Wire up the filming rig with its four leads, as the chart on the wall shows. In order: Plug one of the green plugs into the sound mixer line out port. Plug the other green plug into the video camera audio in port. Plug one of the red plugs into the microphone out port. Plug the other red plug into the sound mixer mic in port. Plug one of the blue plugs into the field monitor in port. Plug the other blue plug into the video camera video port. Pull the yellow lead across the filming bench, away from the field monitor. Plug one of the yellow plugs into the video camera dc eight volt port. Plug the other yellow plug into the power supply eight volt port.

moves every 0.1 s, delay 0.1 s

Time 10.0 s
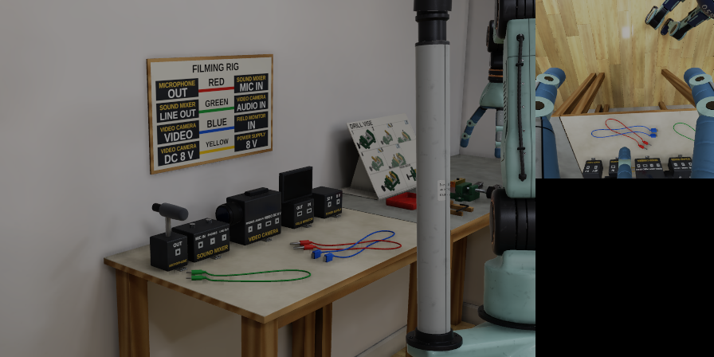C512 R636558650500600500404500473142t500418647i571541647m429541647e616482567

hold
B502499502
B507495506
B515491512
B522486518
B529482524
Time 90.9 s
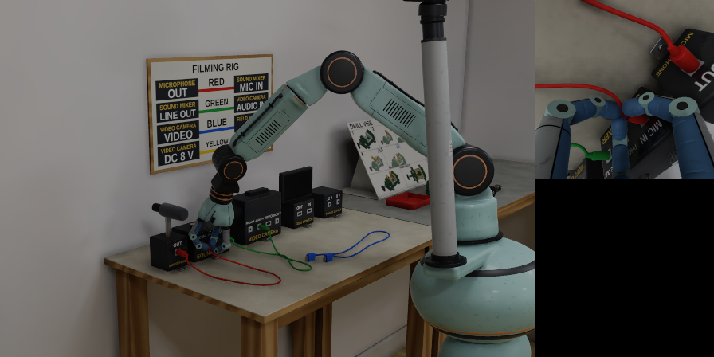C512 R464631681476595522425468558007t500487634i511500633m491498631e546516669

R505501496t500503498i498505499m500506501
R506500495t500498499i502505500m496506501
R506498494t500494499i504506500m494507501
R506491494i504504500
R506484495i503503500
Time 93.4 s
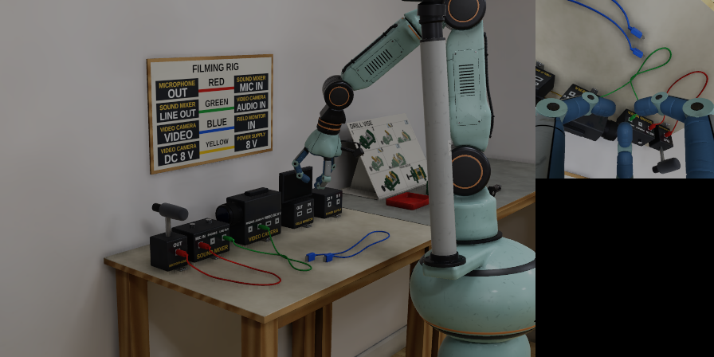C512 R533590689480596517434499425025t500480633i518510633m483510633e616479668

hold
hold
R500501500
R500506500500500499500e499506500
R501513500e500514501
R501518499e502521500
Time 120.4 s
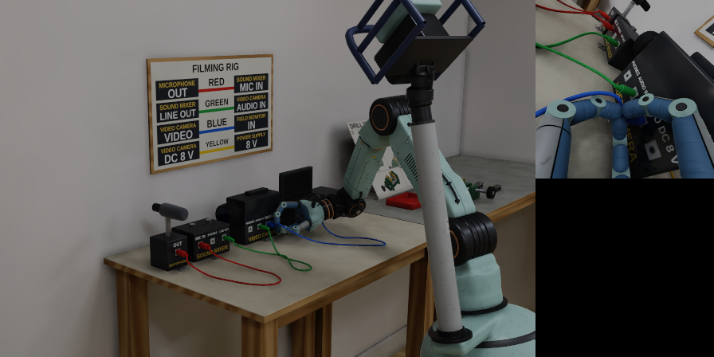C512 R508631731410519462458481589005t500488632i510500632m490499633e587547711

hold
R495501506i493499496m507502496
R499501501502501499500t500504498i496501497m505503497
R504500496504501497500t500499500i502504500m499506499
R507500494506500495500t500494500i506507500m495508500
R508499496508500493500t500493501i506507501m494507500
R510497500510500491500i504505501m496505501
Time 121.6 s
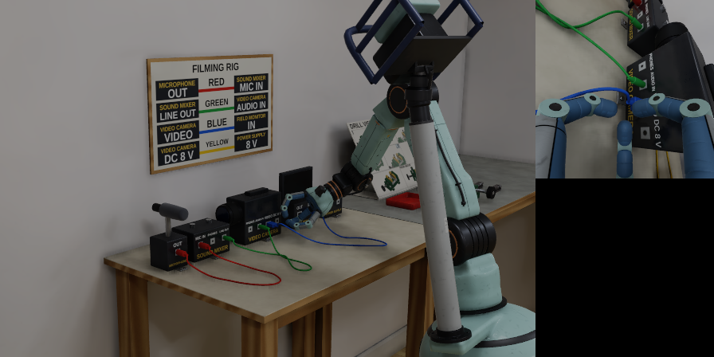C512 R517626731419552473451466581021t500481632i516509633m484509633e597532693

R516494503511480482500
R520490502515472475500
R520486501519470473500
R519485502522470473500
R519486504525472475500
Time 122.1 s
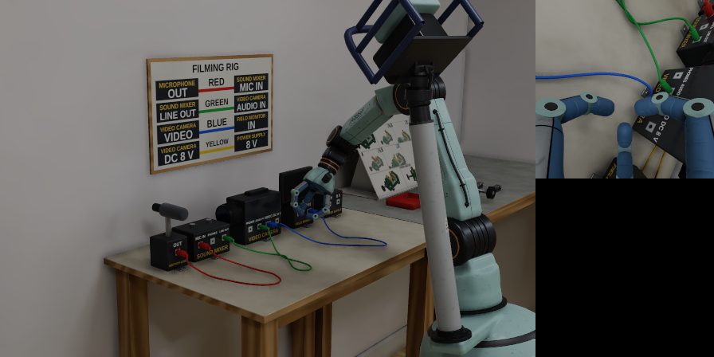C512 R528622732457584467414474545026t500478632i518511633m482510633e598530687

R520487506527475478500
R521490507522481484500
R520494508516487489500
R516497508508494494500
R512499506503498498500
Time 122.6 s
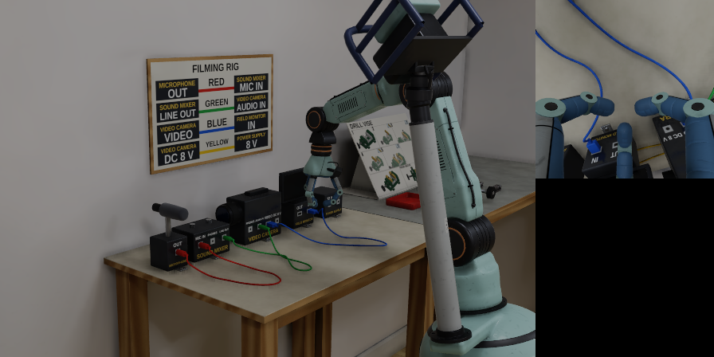C512 R540616736498600498400498500026t500478632i518511633m482510633e601527679

R506500503
hold
R500500500
hold
R500500500
R500496500e500497500
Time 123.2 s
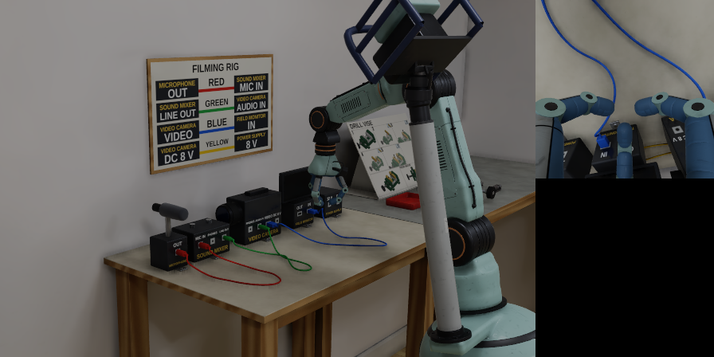C512 R544616738500600501400500498026t500478632i518511633m482510633e602527678

R500491500e500491500
R500485500e500485500
R500480500e500481500
R500476500e501479500
R500476500e501479500
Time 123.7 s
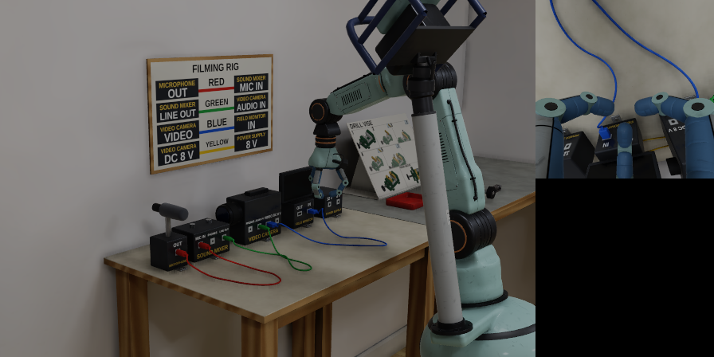C512 R544611738500600501400500498026t500478632i518511633m482510633e602521678

R500478500e500480500
R499480500e500481500
R499481500e500482500
R500481500e500482500
R500481500e500481500
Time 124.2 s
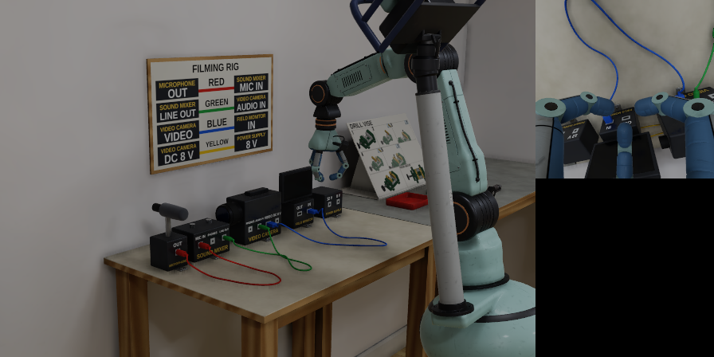C512 R544597738500600501400500498026t500478632i518511633m482510633e603510678

R500480501e500480500
R499479501e500480500
R499480500e500480500
R500480500e500479500
R500481500e500478501
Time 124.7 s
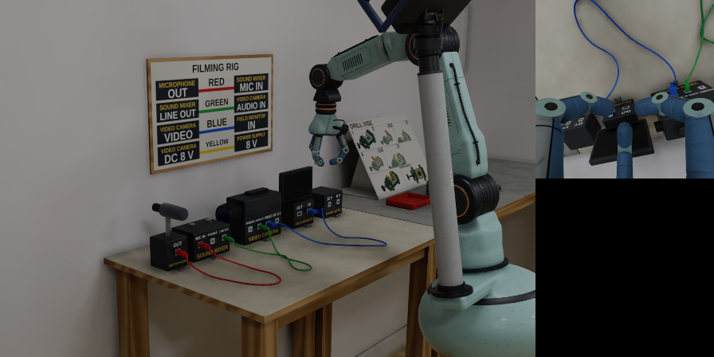C512 R543586738500600501400500498026t500478632i518511633m482510633e603499678

R500479500e500477500
R500479500e500477501
R500482500e499477501
R500488500e498477503
R500494500e498485502
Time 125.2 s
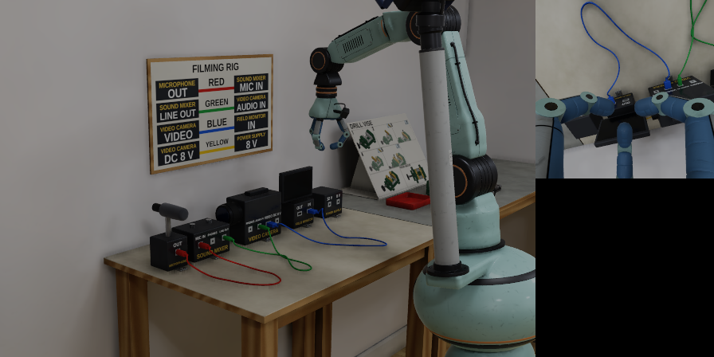C512 R543575738500600501400500498026t500478632i518511633m482510633e602487679

hold
R501501499
R502498498
hold
hold
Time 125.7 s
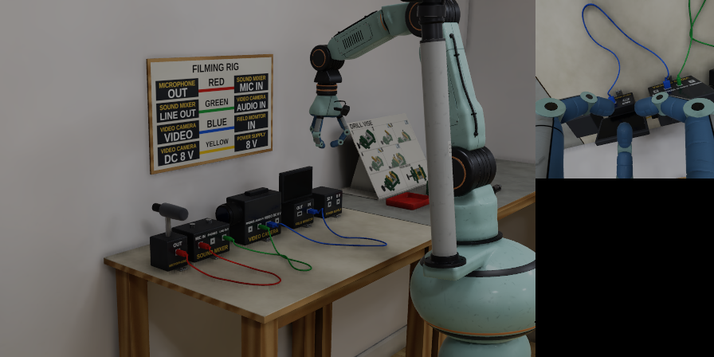C512 R544574738500600501400500498026t500478632i518511633m482510633e602483679

R496500508499496500500
R492501517499490500500
R486504532500479499500
R481505543500469499500
R479506547500463500500
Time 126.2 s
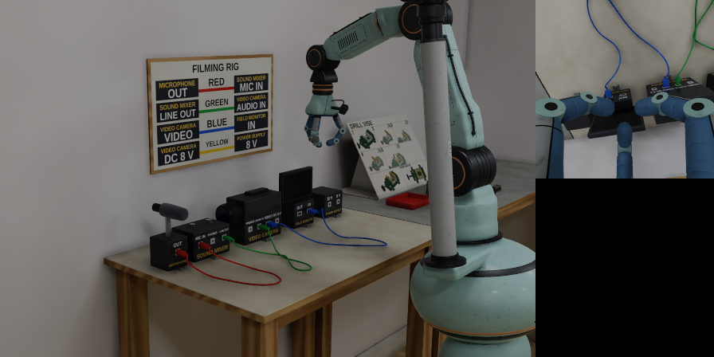C512 R540574746500600500402500482026t500478632i518511633m482510633e597486685

R481506545500461501500
R482505542501461501500
R482505542501460500500
R482505541501460500500
R481506543501460500500
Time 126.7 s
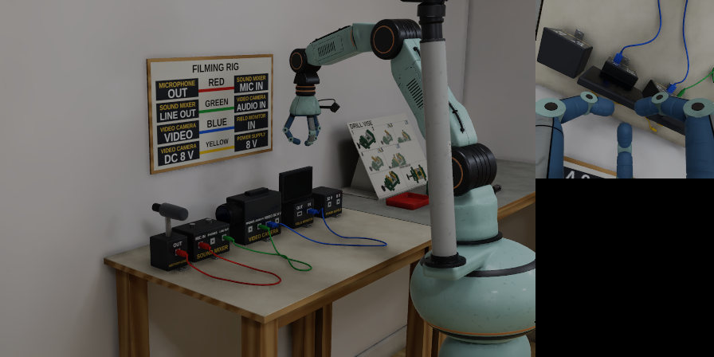C512 R530577770501600499439500420026t500478632i518511633m482510633e584499704

R481509543501461501500
R481514542501463501500
R481524541501467500500
R482534536501473500500
R487546525500484501500
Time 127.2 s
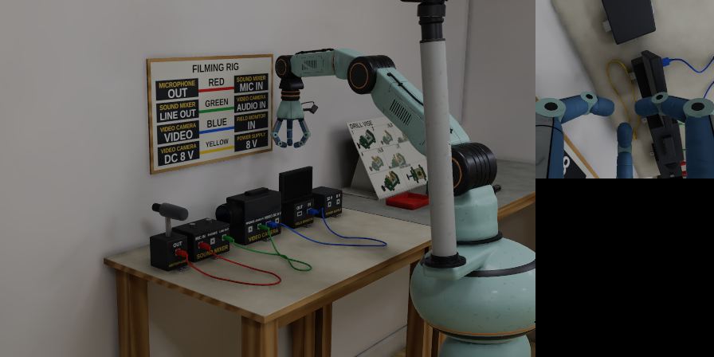C512 R519585793501600500507500400026t500478632i518511633m482510633e572525724

R492554514
R495558508
R497558504501500500500
R498552502
R498543501
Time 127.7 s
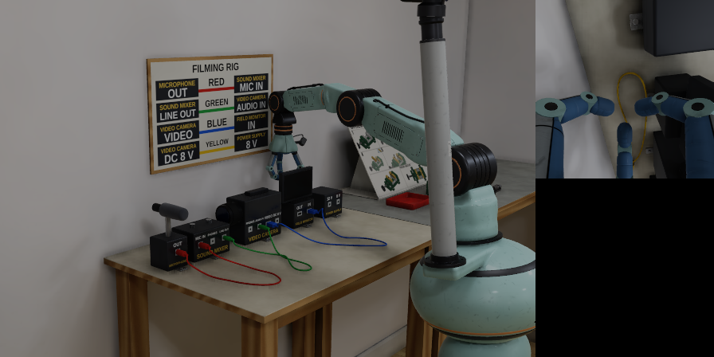C512 R515615801501600499521499402026t500478632i518511633m482510633e567545732

R499536500
R500527501
R500518501
R500511500
hold
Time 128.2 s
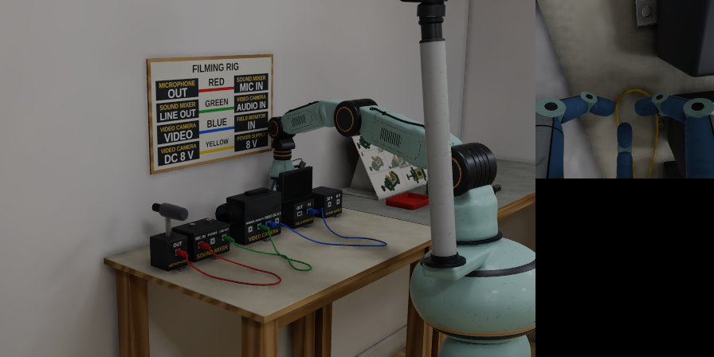C512 R515633801501600500521500402026t500478632i518511633m482510633e566552734

R500501500
hold
hold
R500505500500501500500
R500511500
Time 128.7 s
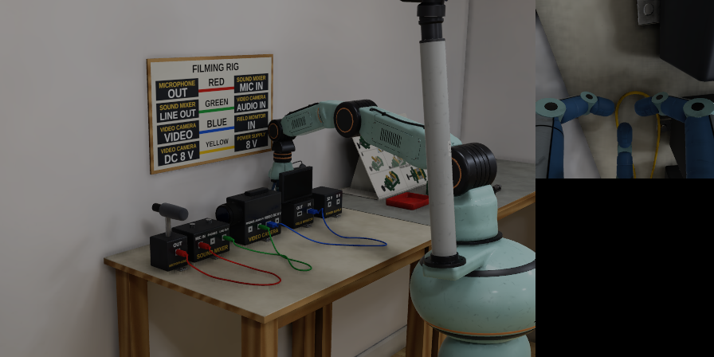C512 R514634801500600500521500402026t500478632i518511633m482510633e566552734

R500514500500501500500
R499513500
R499508500500501500500
R500503500
hold
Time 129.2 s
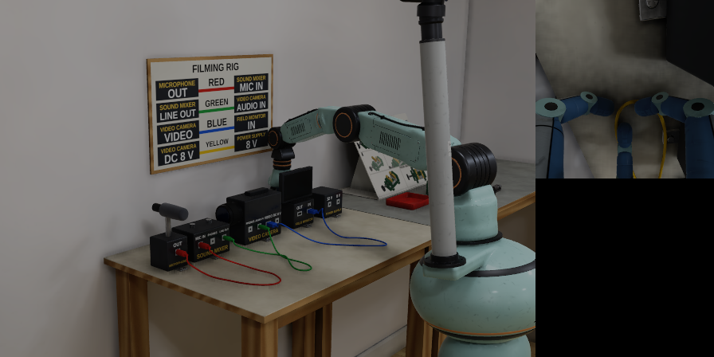C512 R514640801500600500519500402026t500478632i518511633m482510633e565556734

hold
hold
R500501500
R500502500
R500503500
hold
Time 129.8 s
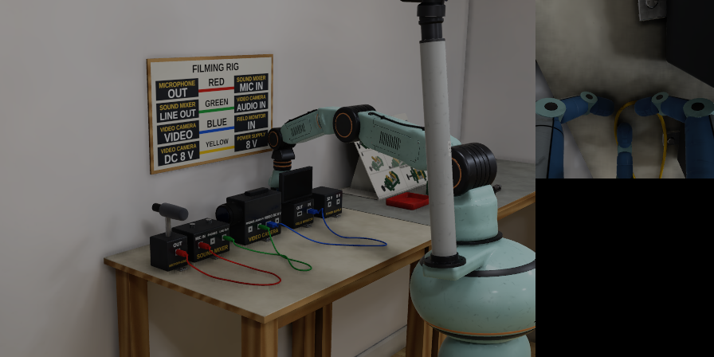C512 R514641801500600500519500402026t500478632i518511633m482510633e565556734

R500502500
R500503500
R500504500
Ri501500500
hold
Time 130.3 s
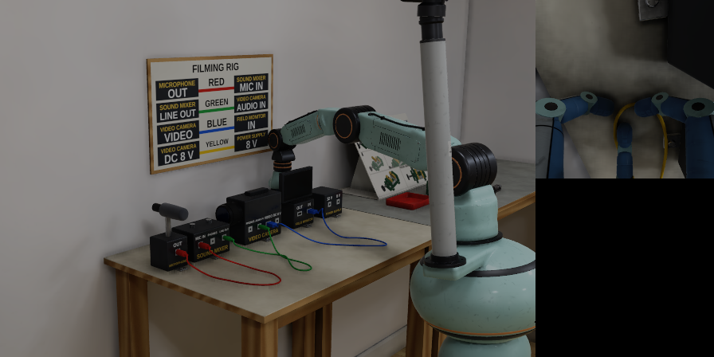C512 R515642801501600500519500402026t500478632i518510631m482510633e565556734

Ri501501501
Ri501501502
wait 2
Ri501501503
R500503500500500501500
Ri502501503
hold
R499503501
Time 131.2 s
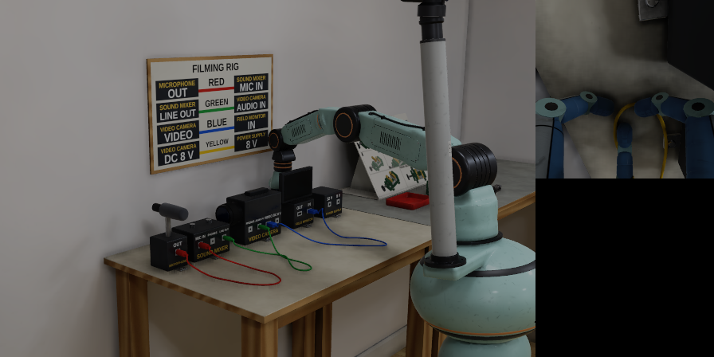C512 R515642801500600500519500402026t500478632i518510632m482510633e565556734

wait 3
Ri503501503
hold
hold
R500503500
Ri503501504
hold
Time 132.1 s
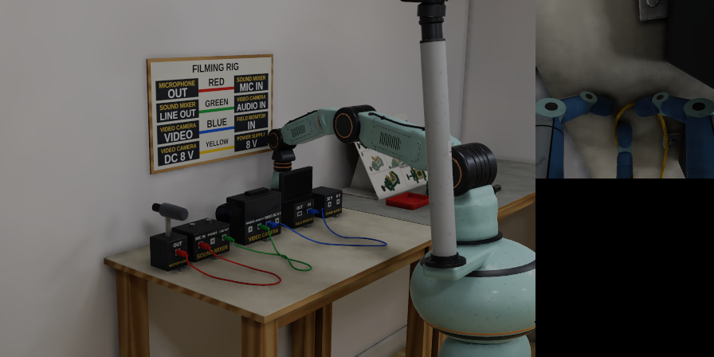C512 R515641801500600500519500402026t500478632i518511632m482510633e565556734

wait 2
Rt500505500i496498501m505497500
R499503500i496497500
Rt500505500i500499500m505497500
R499503501t500504500i501500500m505497500
R499502501t500504500m505497499
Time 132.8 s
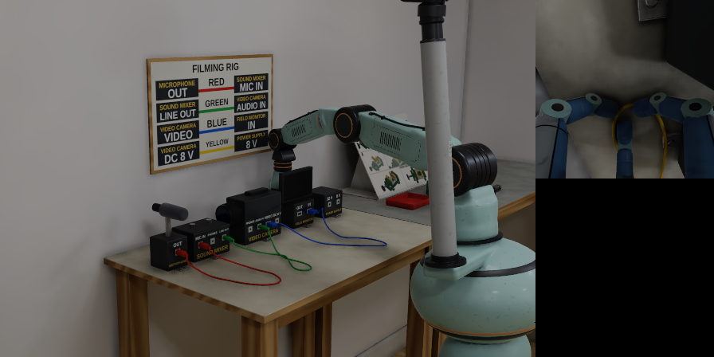C512 R515641801500600500519500402018t500484632i517509632m487508633e565556734

Rt500504500m505497500
Rt500504500m505497500
Rt500504500m504498500
Rt500504500m505497500
Rt500505500m505497500
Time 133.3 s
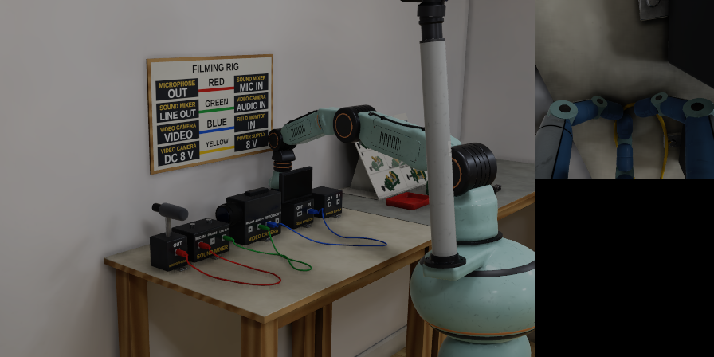C512 R514641801500600500519500402009t500490633i517510632m494504633e565556734

R500503500t500505500
Rt500502499m503498498
Rt500507495i492495496m510494492
R500503500t500512491i485491491m516491486
Rt500515488i482489487m520488481
